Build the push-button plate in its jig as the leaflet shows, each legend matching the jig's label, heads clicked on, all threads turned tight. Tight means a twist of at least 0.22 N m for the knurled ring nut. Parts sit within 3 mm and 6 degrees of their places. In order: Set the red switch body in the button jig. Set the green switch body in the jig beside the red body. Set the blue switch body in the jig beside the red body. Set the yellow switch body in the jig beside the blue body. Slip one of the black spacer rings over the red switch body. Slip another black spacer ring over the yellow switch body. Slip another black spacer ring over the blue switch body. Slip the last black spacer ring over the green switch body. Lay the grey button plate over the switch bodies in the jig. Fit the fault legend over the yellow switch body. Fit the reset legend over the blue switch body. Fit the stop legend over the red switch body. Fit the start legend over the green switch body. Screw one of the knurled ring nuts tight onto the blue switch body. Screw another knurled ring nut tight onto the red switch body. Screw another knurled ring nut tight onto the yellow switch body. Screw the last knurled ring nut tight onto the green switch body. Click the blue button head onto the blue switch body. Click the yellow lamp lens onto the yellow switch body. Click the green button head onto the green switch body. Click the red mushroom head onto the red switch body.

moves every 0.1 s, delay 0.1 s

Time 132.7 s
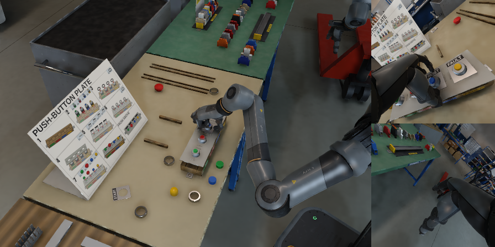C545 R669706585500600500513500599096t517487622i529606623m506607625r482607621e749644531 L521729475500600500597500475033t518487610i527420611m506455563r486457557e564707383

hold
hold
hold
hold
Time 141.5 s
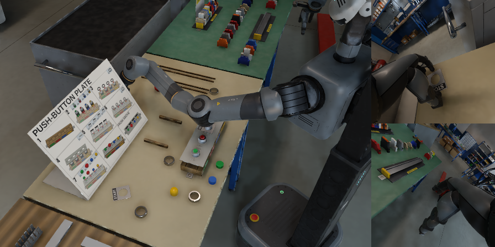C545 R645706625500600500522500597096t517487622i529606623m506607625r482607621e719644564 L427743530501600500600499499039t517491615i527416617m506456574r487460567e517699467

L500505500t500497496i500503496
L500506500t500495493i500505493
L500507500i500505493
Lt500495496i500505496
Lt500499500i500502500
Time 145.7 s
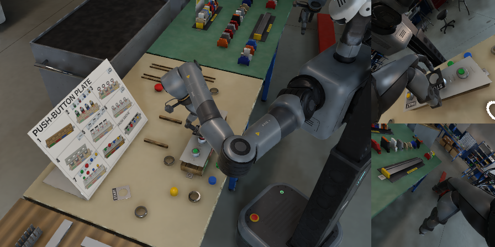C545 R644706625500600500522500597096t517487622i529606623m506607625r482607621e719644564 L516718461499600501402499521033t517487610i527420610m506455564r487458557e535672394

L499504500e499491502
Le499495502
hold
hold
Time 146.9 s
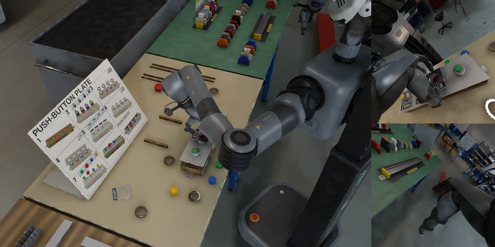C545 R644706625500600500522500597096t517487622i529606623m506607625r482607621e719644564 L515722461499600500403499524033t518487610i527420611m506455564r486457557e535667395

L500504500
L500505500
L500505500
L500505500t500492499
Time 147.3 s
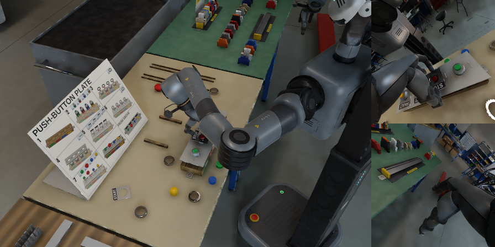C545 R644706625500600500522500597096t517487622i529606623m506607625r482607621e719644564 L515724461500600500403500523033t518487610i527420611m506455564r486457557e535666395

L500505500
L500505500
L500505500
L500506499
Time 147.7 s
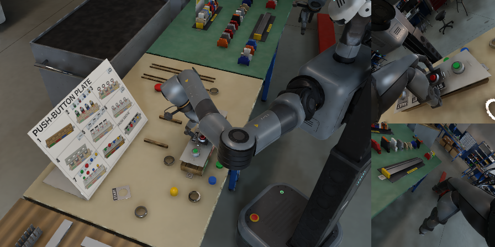C545 R644706625500600500522500597096t517487622i529606623m506607625r482607621e719644564 L515727461500600500403500523033t517487610i527420611m506455564r486457557e534666396

L500506500
L500505500
L500503500
hold
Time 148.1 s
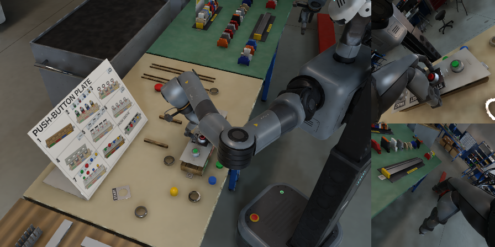C545 R644706625500600500522500597096t517487622i529606623m506607625r482607621e719644564 L515728461500600500403500523033t517487610i527420610m506455564r486457557e534666396

hold
L500501500t501494499i499506499
L500500500t500498500i500502500
L500499500t500501501i500499501
L500497500t500502502i500498502
L500496500t500503504i500497504
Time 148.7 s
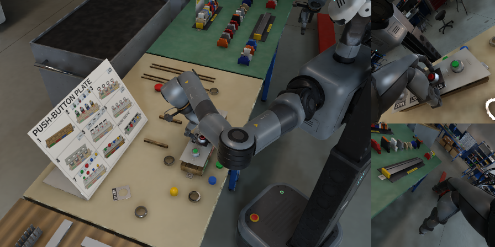C545 R644706625500600500522500597096t517487622i529606623m506607625r482607621e719644564 L515728461500600500403500523034t517487610i527420611m506455564r486457557e534666396

L500494500t500503504i500496505m500501504r500501504
L500488500t500503504i500498504m500500506r500501505
L498481498500498500500m500500506r500501505
L490476493500488500500m500500506r500501505e507507492
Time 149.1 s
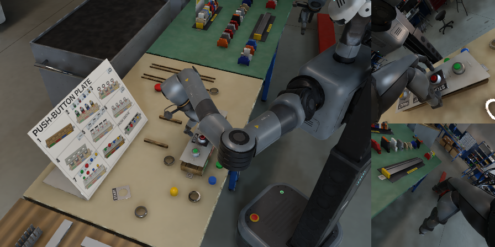C545 R644706625500600500522500597096t517487622i529606623m506607625r482607621e719644564 L515724461500600500403500523039t517491615i527415616m506455568r487458561e534667395

L480475486500476500500m500501505r500501504e511504489
L467487477500467500500m500501504r500501504e513504488
L457501471500463500500e511507490
L453509469500462500500e508509492
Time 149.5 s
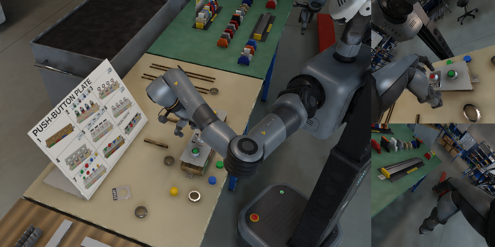C545 R644707625500600500522500597096t517487622i529606623m506607625r482607621e719644564 L505717454499600500401499484039t517492616i527416617m506456574r487459566e539669391

L453512469499462500500e506509494
L454514469499461500500e504506495
L454515469500462500500e502504498
L453514469500462501500e500503499
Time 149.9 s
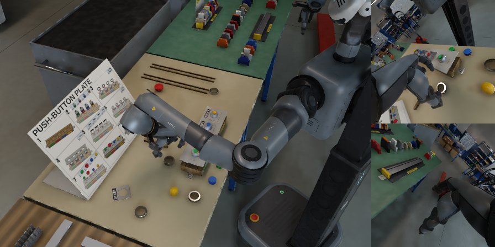C545 R644706625500600500522500597096t517487622i529606623m506607625r482607621e719644564 L487721442500600500421500439039t517492616i527416617m506456574r487459566e542673389

L453513469499462501500e499508501
Re500501501 L453514469499461501500e497509503
L454514470499462501500e495504504
Re499498500 L453514470499462501500e492502506
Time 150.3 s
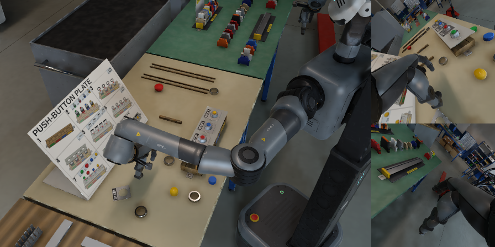C545 R644706625500600500523500597096t517487622i529606623m506607625r482607621e719645564 L467727428501600499468500405039t517492616i527416617m506456574r487459566e541675389

L454514470499463501500e491502508
L457513473499466501500
L464513478499471501500
L476512486499481502500
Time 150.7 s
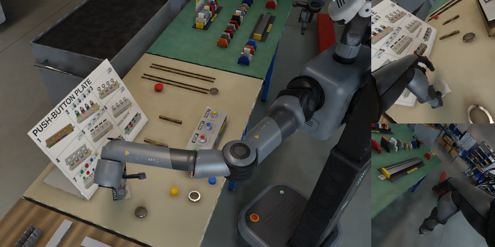C545 R644706625500600500522500597096t517487622i529606623m506607625r482607621e719644564 L447733413502600499527499404039t517492616i527416617m506456574r487459566e536676393

L486510492500490502500
L493507497500496501500
hold
hold
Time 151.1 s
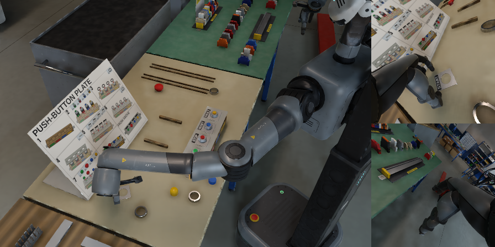C545 R644706625500600500522500597096t517487622i529606623m506607625r482607621e719644564 L441737410501600500540499408039t517492616i527416617m506456574r487459566e534679395

L500500501
hold
hold
L500505501t500497496i500503496
L500510502499500501500t500498500i500502500
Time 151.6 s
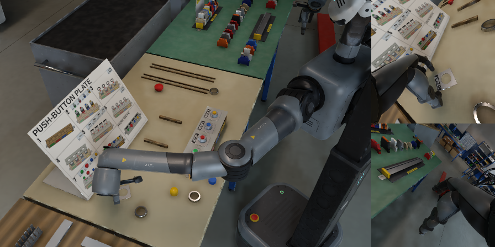C545 R644706625500600500522500597096t517487622i529606623m506607625r482607621e719644564 L441737410501600499540499408039t517492616i527416617m506456574r487459566e534679395

L500512502t500495500i500505500m500500499r500500499
L500511501t500498498i500501500m500500501r500501500
L500509501t500497498i500504498m500500499
L500508500t500495499i500505498m500500497r500500497
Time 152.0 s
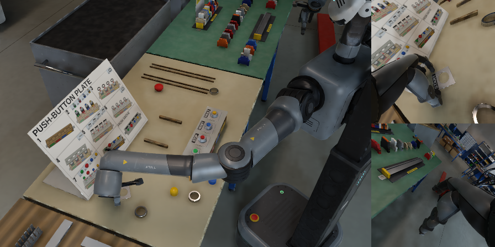C545 R644706625500600500522500597096t517487622i529606623m506607625r482607621e719644564 L441742411500600499540499408033t517488615i527420615m506456574r487460566e534681396

L500507499t500493499i499507498r500500497
Lm500500497r500500497
Lm500500497r500500497
Lt501495499i500502498m500500497
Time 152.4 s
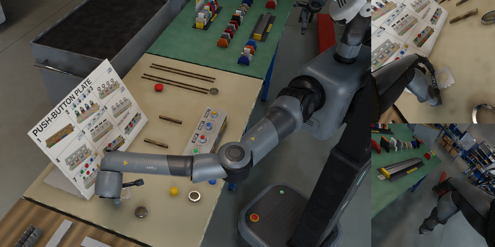C545 R645706625500600500522500597096t517487622i529606623m506607625r482607621e719644564 L441743411500600498540499408027t517485612i526426613m506456571r487460563e534682396

Lm500500497r500500497
Lm500500497r500500497
Lt500495499m500500497
Li500503499m500500497r500499498
Lr500499498
Li500503499m500499498
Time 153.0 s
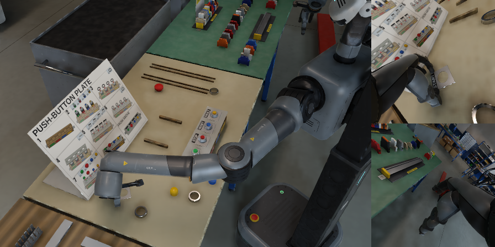C545 R645706625500600500522500597096t517487622i529606623m506607625r482607621e719644564 L441743411500600498540498408028t517485610i526425611m506456565r487459558e534682396

Lr500499499
L499501500t501494499r500498499
Lt501491496i500506496
hold
hold
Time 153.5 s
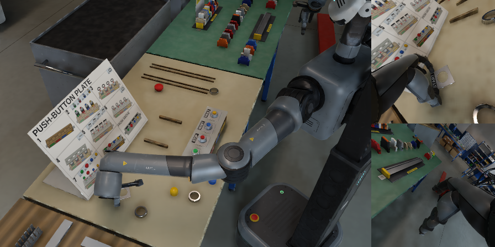C545 R644706625500600500522500597096t517487622i529606623m506607625r482607621e719644564 L441743411500600498540498408028t517484609i527424610m506455564r486457556e534682396

hold
hold
Lt501494499i500506498
Lt500498500i500502500
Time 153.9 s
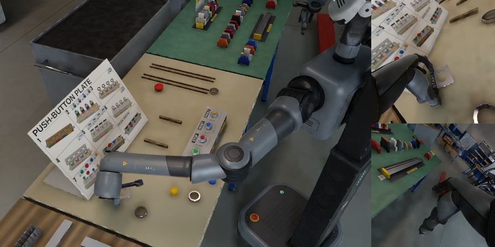C545 R644706625500600500522500597096t517487622i529606623m506607625r482607621e719644564 L441743411500600499540499408028t517484608i527424609m506455564r486457556e534682396

Lt500501500i500499500
Lt500502500
Lt500503501i500497501
Lt500504502i500496502m500501504r500501503
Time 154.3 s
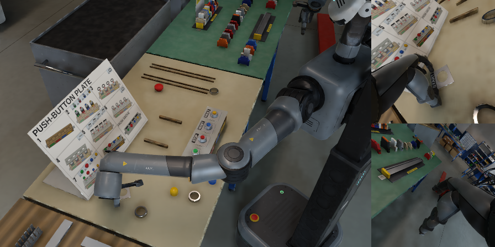C545 R644706625500600500522500597096t517487622i529606623m506607625r482607621e719644564 L441743411500600499540499408030t517485608i527423610m506455564r486457556e534682396

Lt500502502i500497502m500500506r500501505
Lm500500506r500501505
Li500498502m500500504r500501504
Lr500501502
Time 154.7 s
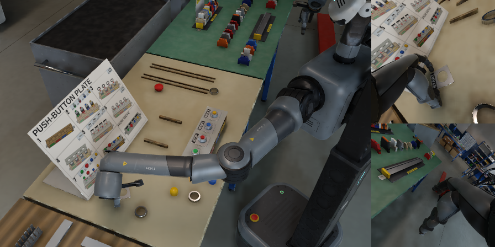C545 R644706625500600500522500597096t517487622i529606623m506607625r482607621e719644564 L441743411500600499540499408033t517488610i527421611m506456570r487458561e534682396

hold
L500501500t500503504i500494505r500501501
L500499500t500504505i500492507m500500502r500501502
L500497500i501491507m500500503r500500503
L500496500i501492505m500500503r500500503
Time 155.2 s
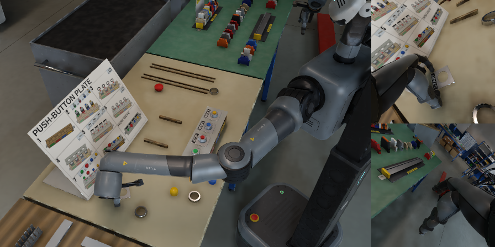C545 R644706625500600500522500597096t517487622i529606623m506607625r482607621e719644564 L441742411500600499540499408036t516490614i527419615m506456571r487460563e534681396

L500496501i501494502m500500502
L501496501500494500500
L502497500500487500500i500503498m500500501
L504498499500479499500i500505497
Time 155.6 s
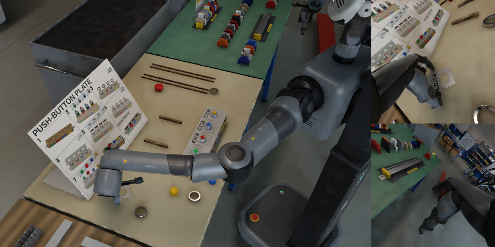C545 R644706625500600500522500597096t517487622i529606623m506607625r482607621e719645564 L441740411500600499543499410042t516491616i528411620m506456574r487460566e536680394

L504497499500472500500
L505498500500466500500e527482478
Re500500500 L506498501500462500500e528494481
L506496502500462500500e526509484
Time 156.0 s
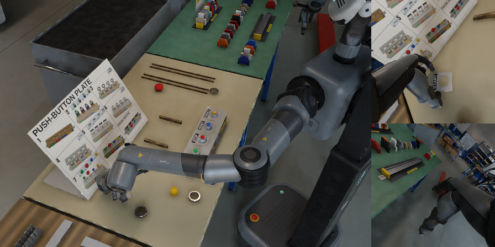C545 R644706625500600500522500597096t517487622i529606623m506607625r482607621e719644564 L443739411501600498575498434039t516492616i527416617m506456575r487460566e545673386

L505495502501461500500e521522489
L504496501501461500500e515532495
L504497501500461500500e508528500
L504498500500464500500e501515502
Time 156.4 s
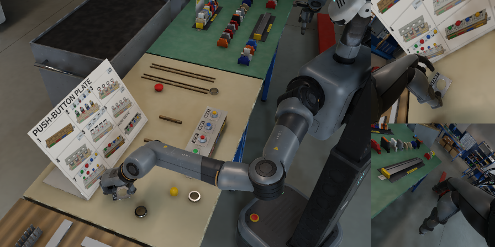C545 R644706625500600500522500597096t517487622i529606623m506607625r482607621e719645564 L445737411502600500599498485039t516492616i527416617m506456575r487460566e554681381

L503497500500469500500e496505503
L502497500500477500500
L501497500499485500500
L501500499499493500500
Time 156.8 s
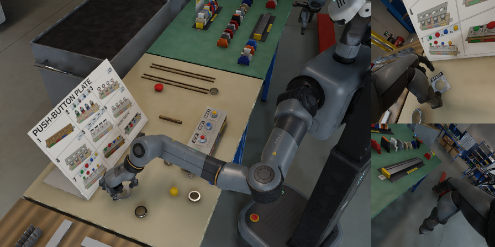C545 R644706625500600500522500597096t517487622i529606623m506607625r482607621e719644564 L447736411501600501595499530039t516492616i527416617m506456575r487460566e554686382

L501501500500498500500
hold
L500501500
hold
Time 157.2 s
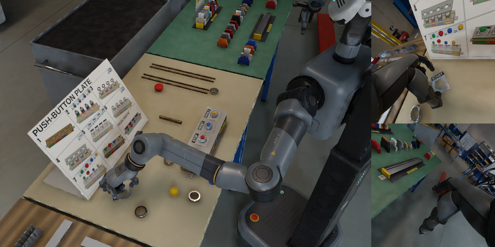C545 R644706625500600500522500597096t517487622i529606623m506607625r482607621e719644564 L447736411501600500593499536039t516492616i527416617m506456575r487460566e553686383

hold
L499506499
L498511498500500499500
L498513498
L499510500
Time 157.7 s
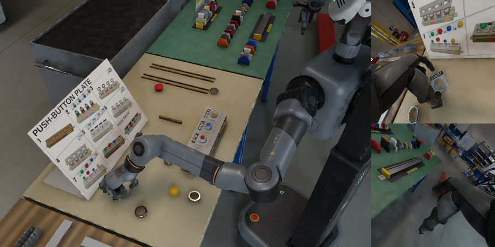C545 R644706625500600500522500597096t517487622i529606623m506607625r482607621e719644564 L447738411501600500593499536039t516492616i527416617m506456575r487460566e552686383

L500508501
L501506500e500500500
Le501498499
Li500500501
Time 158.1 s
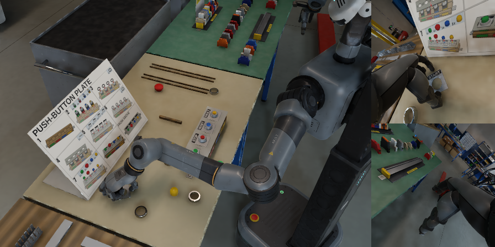C545 R644706625500600500522500597096t517487622i529606623m506607625r482607621e719644564 L446741411501600500593499536039t516492616i527416616m506456575r487460566e552687383

hold
Lt501500500i500501501
hold
L500505500500500499500
L500505500500500500500
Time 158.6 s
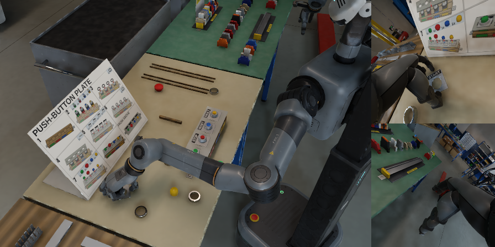C545 R645706625500600500522500597096t517487622i529606623m506607625r482607621e719645564 L446741411501600500593499536039t517492616i527416617m506456575r487460566e552687383

hold
hold
L500507499t500497496i500503497
L501508499t500495494i500505494
L501508500t500495493i500505493
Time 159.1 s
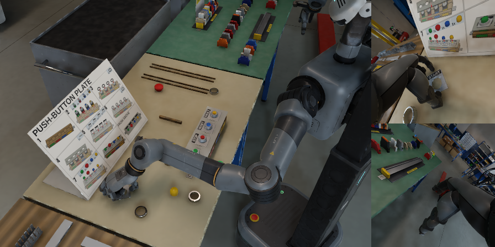C545 R645706625500600500522500597096t517487622i529606623m506607625r482607621e719645564 L446741411500600500593500536039t517492615i527416617m506456575r487460566e553687383

Lt500495495i500506495
Lt500499500i500501500
Lt500497501i499505501m500500499
Lt500495500i499508500m500500497r500500497
